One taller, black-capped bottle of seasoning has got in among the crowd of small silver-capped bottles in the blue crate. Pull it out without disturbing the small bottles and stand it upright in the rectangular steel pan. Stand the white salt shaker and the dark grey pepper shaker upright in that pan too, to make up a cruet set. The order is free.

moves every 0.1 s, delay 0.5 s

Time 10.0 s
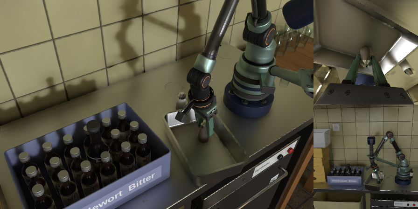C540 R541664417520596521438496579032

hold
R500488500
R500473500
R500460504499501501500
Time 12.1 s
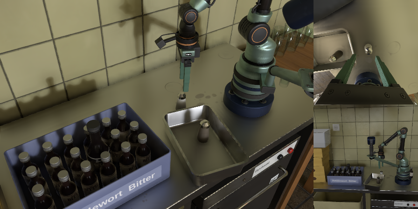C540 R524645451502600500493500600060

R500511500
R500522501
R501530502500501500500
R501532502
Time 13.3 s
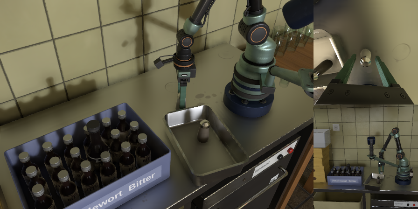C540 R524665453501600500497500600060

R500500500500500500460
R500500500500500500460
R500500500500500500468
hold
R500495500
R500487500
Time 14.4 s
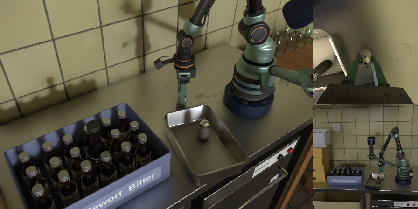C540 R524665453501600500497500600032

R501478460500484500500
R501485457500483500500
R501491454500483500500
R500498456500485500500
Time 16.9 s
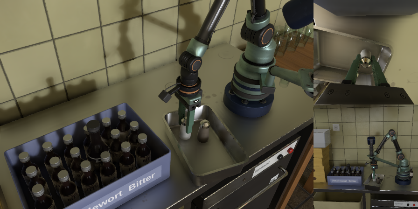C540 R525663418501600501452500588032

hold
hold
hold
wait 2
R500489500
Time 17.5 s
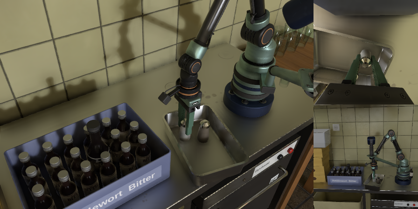C540 R524664418501600501452500588032

R498477499499500501500
R492467495498500502500
R484461491498501503500
R475461487497501504500
R469463483496501506510
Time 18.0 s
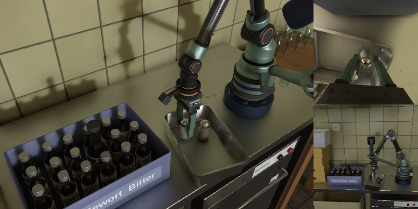C540 R524664418501600501452500588050

R465466481495502507500
R463468480494502508500
R462470479494502508500
R461472478495501508500
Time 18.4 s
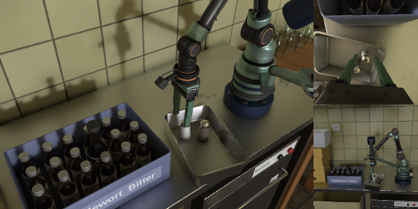C540 R519649415497600498453501588050

R460473478495501508500
R460473478494501508500
R459474478494501508500
R458476477494501508500
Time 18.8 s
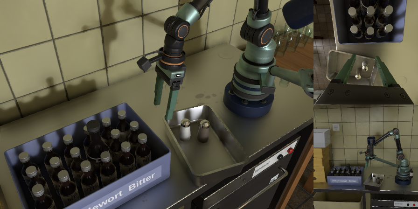C540 R504635407487599490455502589060

R458479477495501508500
R458482477495501508500
R462489479496501506500
R469498483497501504500
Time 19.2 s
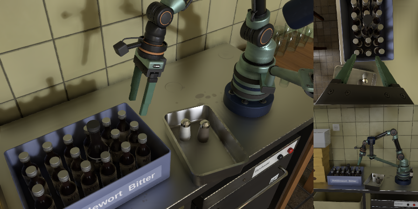C540 R487623397475595483456504590060

R482506491
R494511497
R499509500
hold
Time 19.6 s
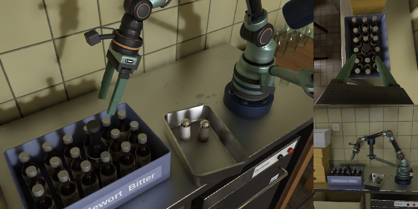C540 R469615387465591477457506590060

R500500500
hold
R500501500
R498510499
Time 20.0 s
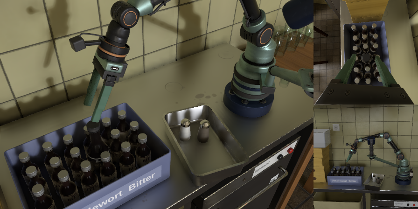C540 R462617384463590476457507590060

R496521498
R495530498
R495532498
R495527498
R496519498
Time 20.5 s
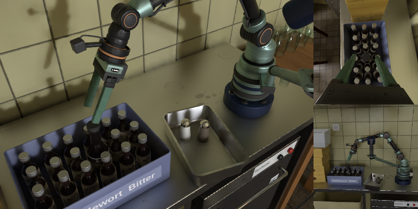C540 R462618383463590476457507590060

R498509499
hold
R500500500
hold
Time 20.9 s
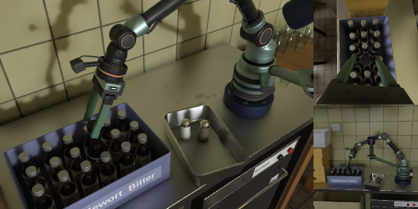C540 R460631383463590476457507590060

R500500500500500500460
R500500500500500500460
R500500500500500500460
R500500500500500500460
R500500500500500500490
R500500500500500500490
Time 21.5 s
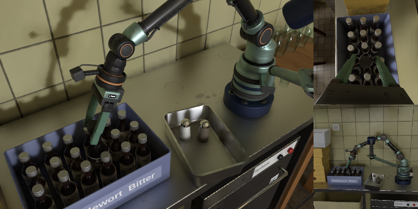C540 R460634382463590476457507590060

R500498500500500500490
R500490500
R500478500
R500467500
R500460500
R500457500
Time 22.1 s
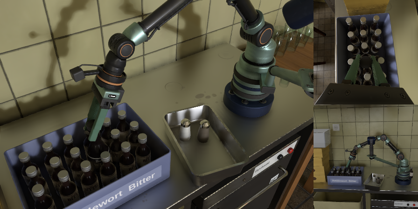C540 R459634382463590476457507590032

R500457500
R500459500
R501459500
R508459501
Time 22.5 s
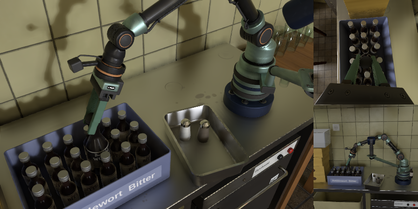C540 R460627382463590476457507590032

R517461502499499501500
R532470505500497501500
R545480508500496500500
R552489509500495500500
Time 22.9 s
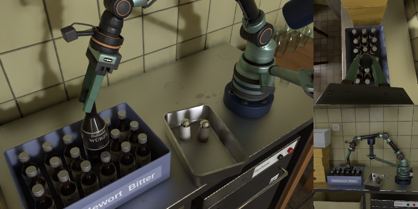C540 R460609382463590476457507590032

R554494509500495500500
R555497509501494499500
R555498509501494499500
R555502509500493500500
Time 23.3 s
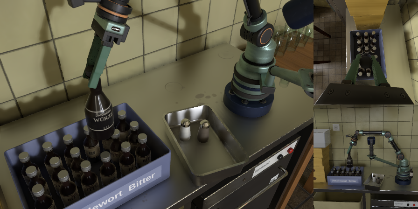C540 R467593384463589475455507589032

R555506509500492500500
R553512509501492499500
R551519508501492499500
R546529507500492499500
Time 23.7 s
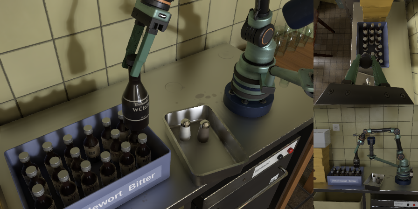C540 R490590388465589472449507586032

R540536506501492500500
R530536504501493499500
R520533503501496499500
R510525501
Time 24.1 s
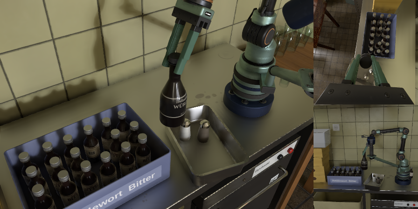C540 R513592392468589468440507580032

R504517500500499500500
R501508500
hold
R500499500
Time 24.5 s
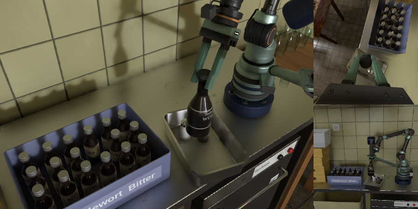C540 R529606395472589465431507572032

hold
R500500500
R500508500
R500518500
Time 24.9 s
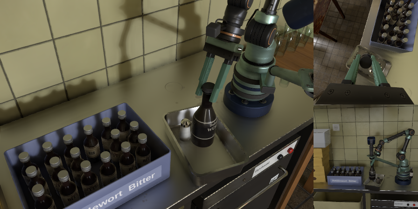C540 R532615395473589465430507571032

R500528500
R500533500
R500531501
R501525501
R501516500
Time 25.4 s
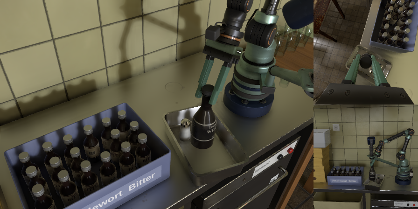C540 R532618395473589465430507571032

R500509500
R500504500
hold
hold
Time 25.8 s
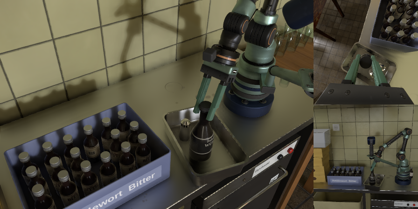C540 R532631395472589464430507571032

R501503501500500499518
hold
hold
hold
hold
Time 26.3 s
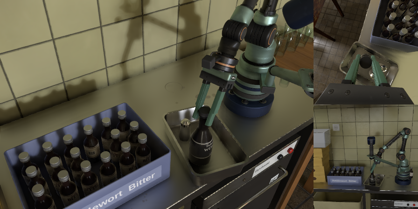C540 R532634395472589464430507571032

hold
R501502500500500500500
hold
R500494500
R500483500
R500470501
R501460502
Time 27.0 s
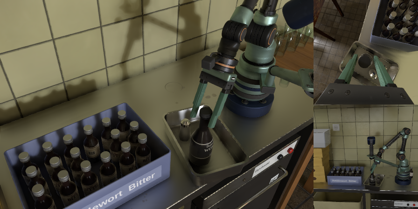C540 R532635395473589465430507571050

R504455505500500500530
R509455511
R511462513
R509472512
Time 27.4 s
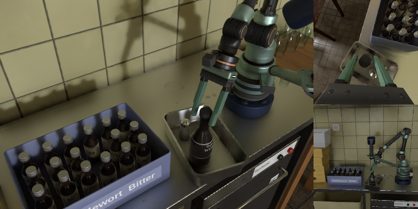C540 R532632395473589465430507571050

R506483508
R503493504
hold
hold
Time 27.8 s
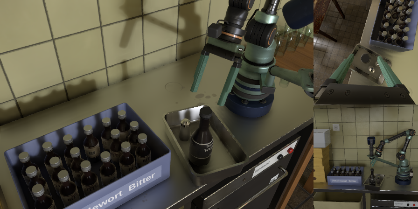C540 R534613398472589464430507571080

hold
hold
hold
hold
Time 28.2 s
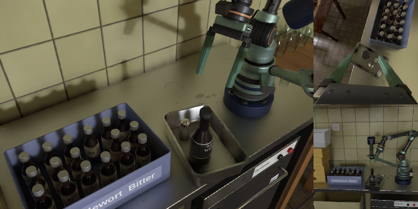C540 R537605401472589464430507571080

hold
hold
hold
hold
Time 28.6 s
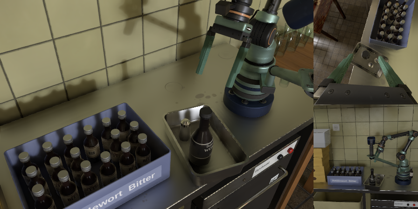C540 R537605401473589465430507571080

hold
hold
hold
hold
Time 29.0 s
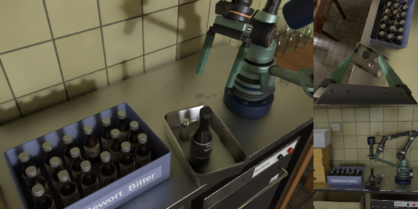C540 R537605401473589465430507571080

done
